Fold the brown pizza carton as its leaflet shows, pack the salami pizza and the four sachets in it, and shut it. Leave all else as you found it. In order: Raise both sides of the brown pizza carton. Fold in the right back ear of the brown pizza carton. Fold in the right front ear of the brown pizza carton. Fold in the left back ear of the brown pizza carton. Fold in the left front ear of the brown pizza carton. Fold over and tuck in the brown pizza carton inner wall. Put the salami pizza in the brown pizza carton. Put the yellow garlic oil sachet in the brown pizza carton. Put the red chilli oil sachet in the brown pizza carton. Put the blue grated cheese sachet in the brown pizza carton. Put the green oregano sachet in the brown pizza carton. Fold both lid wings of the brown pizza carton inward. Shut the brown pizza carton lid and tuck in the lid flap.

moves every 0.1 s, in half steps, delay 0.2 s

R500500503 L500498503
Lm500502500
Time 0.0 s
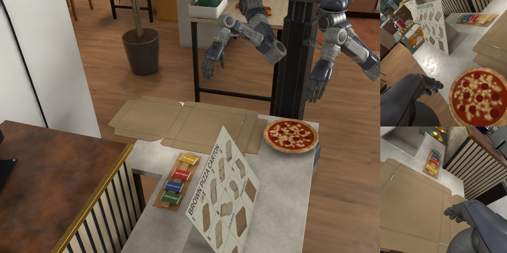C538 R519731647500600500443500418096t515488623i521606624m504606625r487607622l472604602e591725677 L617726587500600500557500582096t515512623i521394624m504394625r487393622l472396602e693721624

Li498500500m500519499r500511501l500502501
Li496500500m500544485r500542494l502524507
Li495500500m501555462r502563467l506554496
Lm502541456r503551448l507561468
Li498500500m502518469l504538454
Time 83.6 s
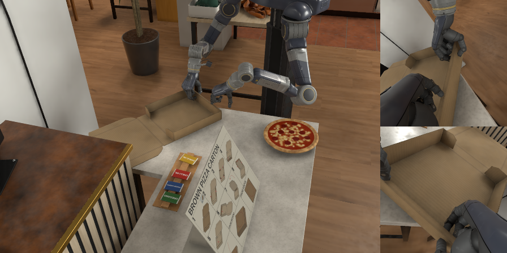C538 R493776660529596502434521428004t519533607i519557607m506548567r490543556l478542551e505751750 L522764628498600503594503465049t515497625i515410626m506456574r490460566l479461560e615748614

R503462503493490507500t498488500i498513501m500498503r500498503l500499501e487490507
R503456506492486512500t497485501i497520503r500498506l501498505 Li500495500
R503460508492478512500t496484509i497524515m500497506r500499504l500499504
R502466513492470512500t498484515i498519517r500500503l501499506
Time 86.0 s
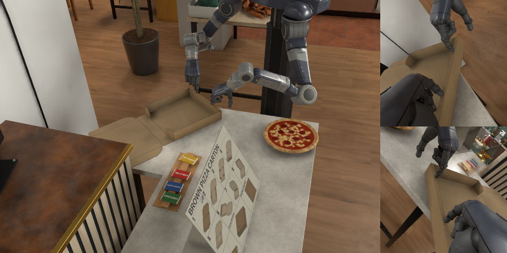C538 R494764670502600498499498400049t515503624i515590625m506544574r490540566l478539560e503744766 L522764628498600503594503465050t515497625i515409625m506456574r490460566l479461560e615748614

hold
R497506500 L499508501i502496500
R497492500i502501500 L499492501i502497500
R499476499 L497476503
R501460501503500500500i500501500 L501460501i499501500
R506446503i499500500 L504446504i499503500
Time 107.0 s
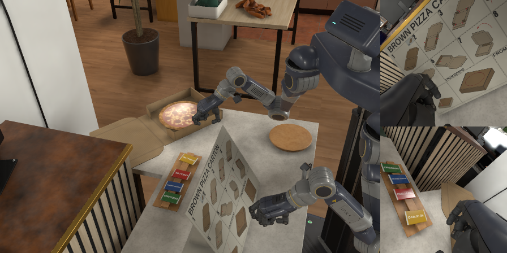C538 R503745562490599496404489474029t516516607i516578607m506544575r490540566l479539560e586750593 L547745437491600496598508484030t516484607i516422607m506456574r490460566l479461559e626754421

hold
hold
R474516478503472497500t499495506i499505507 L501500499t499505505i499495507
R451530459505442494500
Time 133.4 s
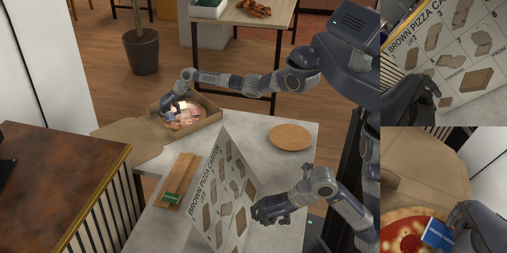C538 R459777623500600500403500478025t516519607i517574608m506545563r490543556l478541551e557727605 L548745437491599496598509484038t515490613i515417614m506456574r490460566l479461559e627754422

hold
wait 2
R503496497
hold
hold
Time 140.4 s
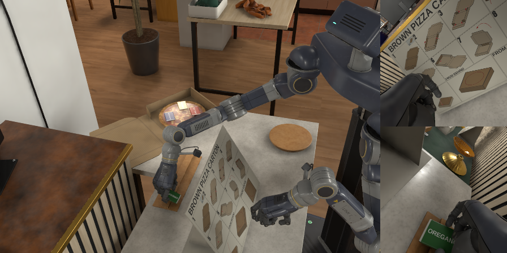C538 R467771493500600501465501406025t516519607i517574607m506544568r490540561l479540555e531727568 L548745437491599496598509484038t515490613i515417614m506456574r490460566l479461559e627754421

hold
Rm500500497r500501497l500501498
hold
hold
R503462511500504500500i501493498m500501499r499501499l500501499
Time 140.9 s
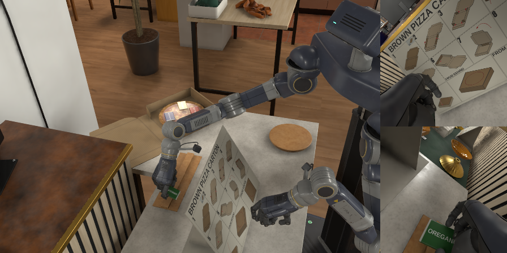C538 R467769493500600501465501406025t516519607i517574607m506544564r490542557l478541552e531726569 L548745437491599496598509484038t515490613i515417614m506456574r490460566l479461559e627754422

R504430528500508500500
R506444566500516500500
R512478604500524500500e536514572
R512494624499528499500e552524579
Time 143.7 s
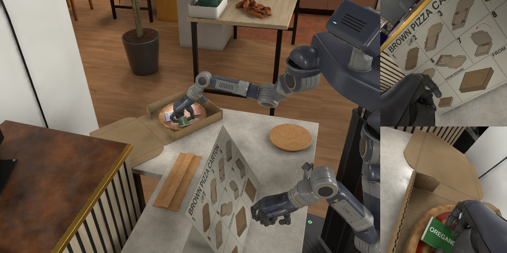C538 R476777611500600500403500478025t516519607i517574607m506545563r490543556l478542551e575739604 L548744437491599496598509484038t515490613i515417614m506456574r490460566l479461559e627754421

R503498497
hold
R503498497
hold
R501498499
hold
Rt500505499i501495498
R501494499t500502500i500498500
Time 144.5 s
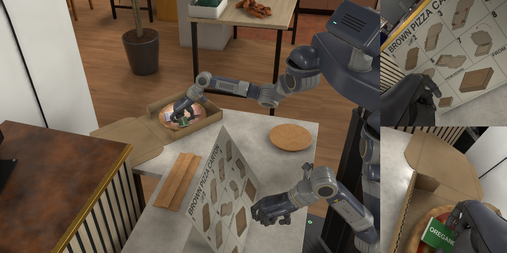C538 R476777611500600500403501478025t516519607i517574607m506545563r490543556l478542551e575740604 L548744437491599496598509484038t515490613i515417614m506456574r490460566l479461559e627754421

R501490499t500499500i500501500
R501488499t499498500i499502500
R503484500t499496502i499504500
R503456500t499493506i499508507m500499504r500499502l501498502e498482517
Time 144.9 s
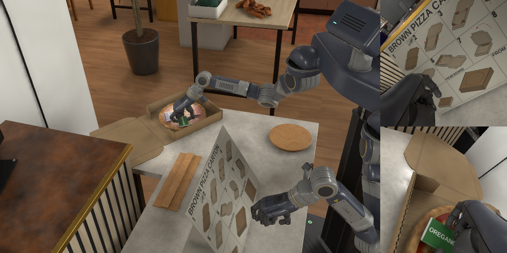C538 R476776610500600500403501478026t516519607i517574608m506545563r490543556l478542551e575739604 L548744437491599496598509484038t515490613i515417614m506456574r490460566l479461559e627754421

R503428497i499507507m500498507r500498506l500499503
R510422487499500501500m500498508l500498506
R519428471m500500506
R534440447499500501500t500499501m500501504r500500502l500500503
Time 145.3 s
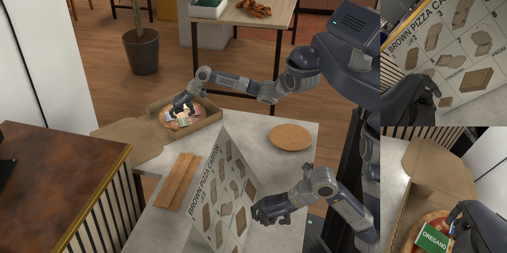C538 R476765610500600500403500478036t515512612i515583614m506543568r490541560l478540554e574736607 L548744437491599496598509484038t515490613i515417614m506456574r490460566l479461559e627754421

R547454421499498504500r500500502l501500502e528518491
R556464402497496506500m500500502r500500502e535528481
R562468393497496506500r500500502e533534474
R565472390497498506500r500500502l500500501e526534469
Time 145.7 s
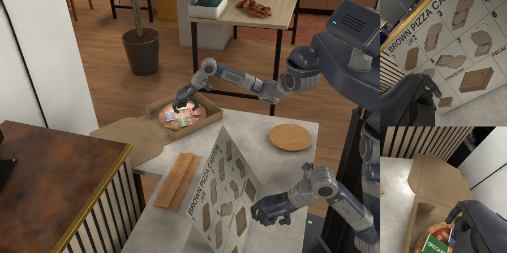C538 R484753597497600500403497477037t515511614i515583614m506544573r490541564l478539558e580739605 L548744437491599496598509484038t515490613i515417614m506456574r490460566l479461559e627754422

R565472390497498506500e520532470
R565472390497496506500e513528468
R561472398496496504500e505522472 L503500500
R538482437
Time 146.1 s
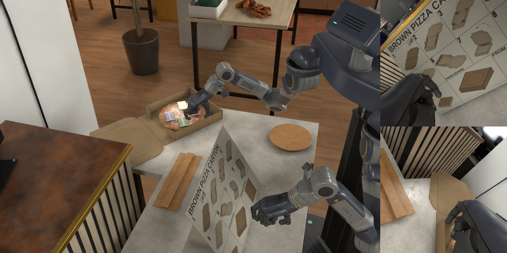C538 R498747573492600498403492475037t515511614i515583614m506543574r490541566l478539559e585746598 L548744437491599496598509484038t515490613i515417614m506456574r490460566l479461559e627754421

R515494478
hold
hold
hold
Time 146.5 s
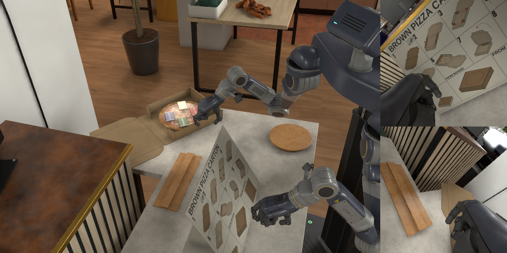C538 R504744562490599497404490474037t515511614i515583614m506543574r490541566l478539559e585748596 L549745437491599496598509484038t515490613i515417614m506456574r490460566l479461559e627754422

hold
B498500500
B491499501
B481498502
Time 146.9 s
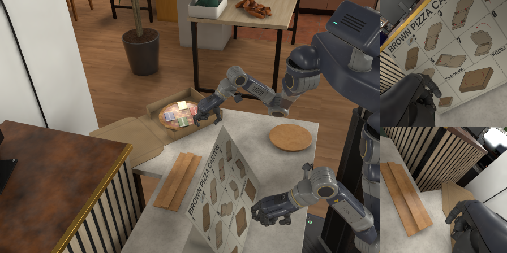C538 R504744562491600497404490474037t515511614i515583614m506543574r490541566l478539559e585748596 L549745437491599496598509484038t515490613i515417614m506456574r490460566l479461559e627754422

B471498504
B463497505
B455497506
B448496506
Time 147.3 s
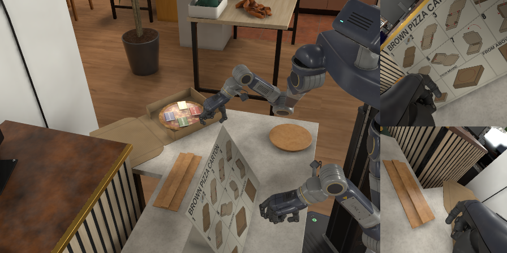C538 R514744565491600496404490473037t515511614i515583614m506543574r490541566l478539559e595748601 L560744441491599496599509485038t515490613i515417614m506456574r490460566l479461559e639754427

B442495507
B437495508
B434495508
B433494508
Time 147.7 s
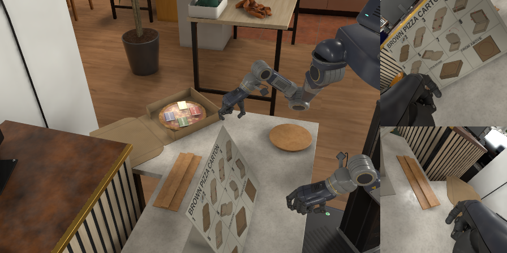C538 R536744573491600496405490471037t515511614i515583614m506543574r490541566l478539559e616748610 L584745449491599496599509487038t515490613i515417614m506456574r490460566l479461559e663754437

R501500499 B432494508
B433494508
B436495508
B441495508
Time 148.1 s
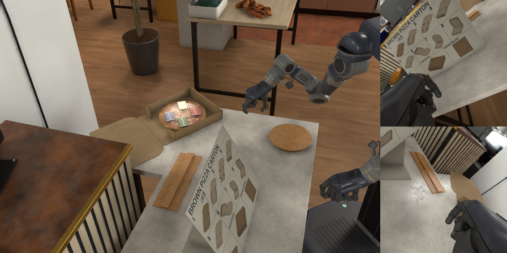C538 R562744583491599496406490469037t515511614i515583614m506543574r490541566l478539559e641748622 L613744461491599496599509490038t515490613i515417614m506456574r490460566l479461559e692754450

B446496507
B452496506
B459497505
B468497504
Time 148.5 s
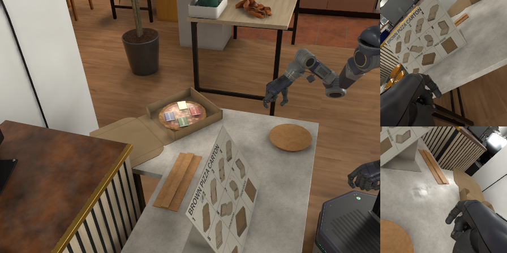C538 R582744591491599496406490467037t515511614i515583614m506543574r490541566l478539559e660748632 L637744470491599496599509492038t515490613i515417614m506456574r490460566l479461559e716754461

B478498502
L497502497500500500500 B487499501
B495499501
B499494501
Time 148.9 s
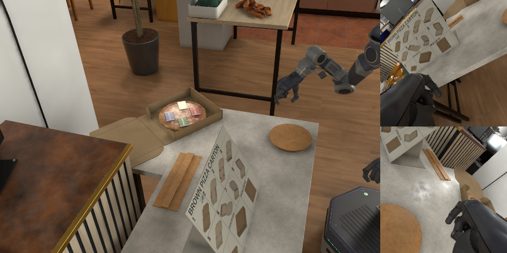C538 R592744596491599496407490466037t515511614i515583614m506543574r490541566l478539559e669748636 L647744475490599495599509493038t515490613i515417614m506456574r490460566l479461559e726754466

B499486501
B497477503
B495469504
B494462504
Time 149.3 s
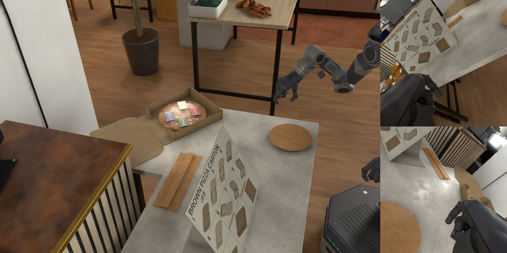C538 R589744599491600496407490465037t515511614i515583614m506543574r490541566l478539559e667748642 L645745478491599496599509493038t515490613i515417614m506456574r490460566l479461559e725754472

B493456505
B493450506
B492444507
B491439507
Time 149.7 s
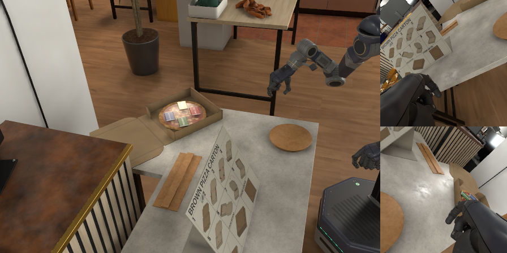C538 R584744616491599496407490464037t515511614i515583614m506543574r490541566l478539559e661748659 L641745496491599495599509495038t515490613i515417614m506456574r490460566l479461559e721754490

B490436508
B490434508
B490432508
B490431508
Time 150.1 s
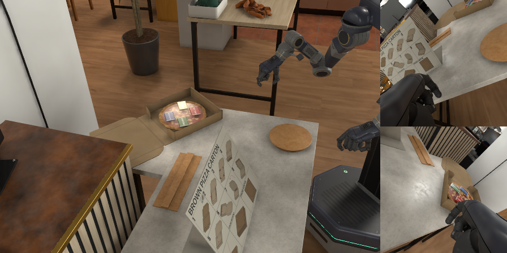C538 R575744640491599495408490462037t515511614i515583614m506543574r490541566l478539559e651748685 L635745522491599495600509497038t515490613i515417614m506456574r490460566l479461559e715754517

B490432508
B490433508
B491436508
B491439507
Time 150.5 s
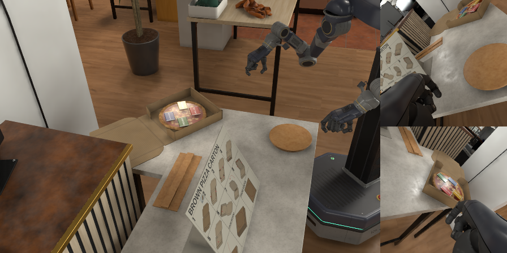C538 R564744666491600495409490460037t515511614i515583614m506543574r490541566l478539559e639748712 L627745549491599495600509500038t515490613i515417614m506456574r490460566l479461559e707754546

B491444506
B492449506
B494455506
B494462505
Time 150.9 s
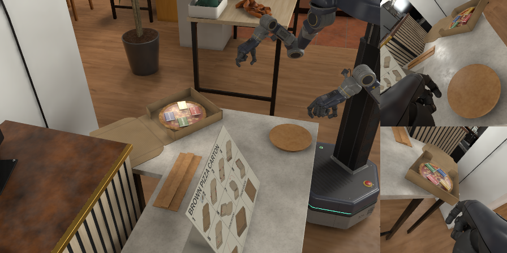C538 R555744687491599495410490458037t515511614i515583614m506543574r490541566l478539559e629748735 L621744572491599494600509502038t515490613i515417614m506456574r490460566l479461559e701754570

B495469503
B497477502
B498485502
hold
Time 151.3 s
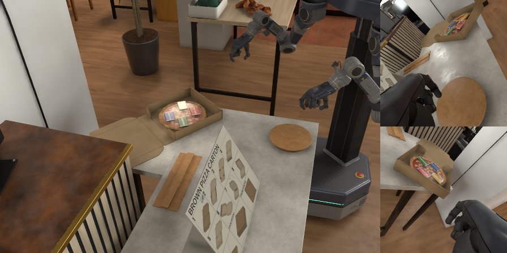C538 R550744699491599495410490457037t515511614i515583614m506543574r490541566l478539559e623748747 L616744584491599494600509503038t515490613i515417614m506456574r490460566l479461559e697754584

B502496501
B508492501
B515484502
R495504506500500500500 B522477503
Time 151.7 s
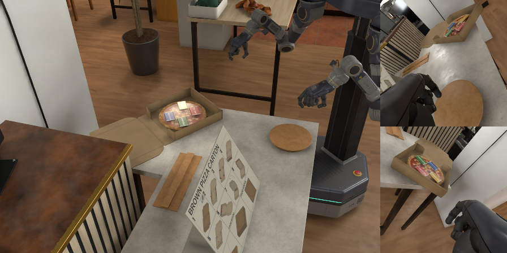C538 R548744700491599495411490456037t515511614i515583614m506543574r490541566l478539559e620748749 L615745585491599495599509503038t515490613i515417614m506456574r490460566l479461559e694754586

B528471505
B533466506
B537461506
B541457507
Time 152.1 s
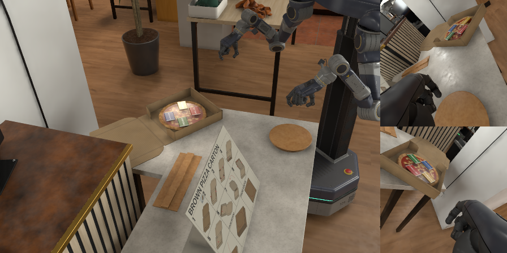C538 R531744703491599495411490455037t515511614i515583614m506543574r490541566l478539559e603748753 L600745589491599494599509504038t515490613i515417614m506456574r490460566l479461559e679754591

B544454507
B546452507
B547451508
B547451508
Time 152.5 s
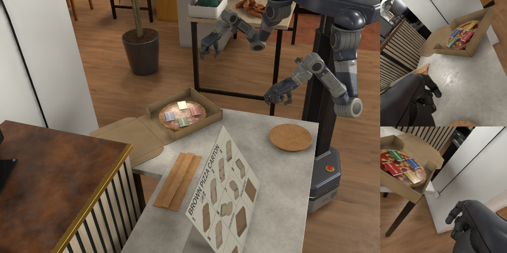C538 R504744708491599495412490453037t515511614i515583614m506543574r490541566l478539559e575748759 L575745595491599494599509507038t515490613i515417614m506456574r490460566l479461559e655754598

B546452508
B544454507
B541457507
B538461506
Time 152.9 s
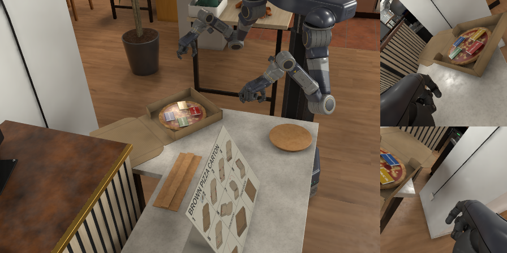C538 R475744712492599495413490451037t515511614i515583614m506543574r490541566l478539559e545748765 L548745601492599494599509509038t515490613i515417614m506456574r490460566l479461559e629754606

B533466505
B528471504
B522477504
B515484503
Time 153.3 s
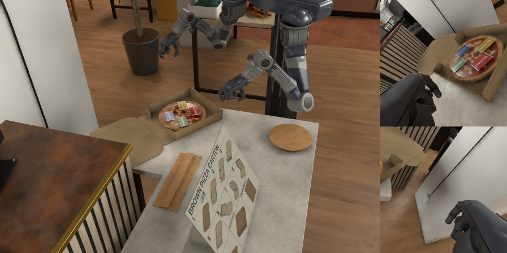C538 R453744714492599494414490450037t515511614i515583614m506543574r490541566l478539559e523748768 L529745605492599494599509511038t515490613i515417614m506456574r490460566l479461559e609754611

B508491502
hold
hold
hold
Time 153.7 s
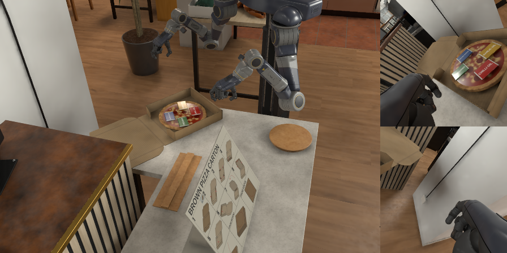C538 R447744715492599494414490449037t515511614i515583614m506543574r490541566l478539559e517748769 L523745606492599494599509511038t515490613i515417614m506456574r490460566l479461559e604754613

hold
hold
hold
hold
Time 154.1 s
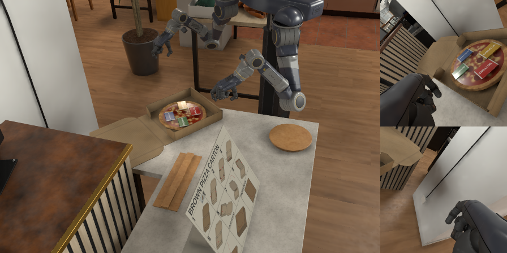C538 R447744714492599494414490449037t515511614i515583614m506543574r490541566l478539559e517748769 L524745606492599494599509511038t515490613i515417614m506456574r490460566l479461559e604754612

hold
Le505496491
Le520484472
Le533470457
